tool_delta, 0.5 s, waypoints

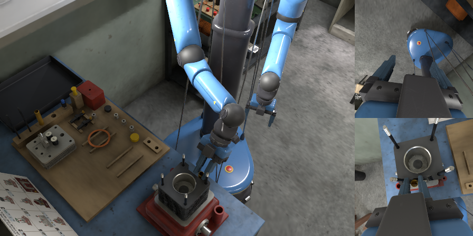R 100 1038 609, -38 82 -42, -73 1 69, 24. L 365 1195 963, 0 100 0, -94 0 35, 94. Base. Camera 2040, 2 78 63, 100 -2 0

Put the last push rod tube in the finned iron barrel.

R488550461500500500512 L500500500500500500500 B500500500
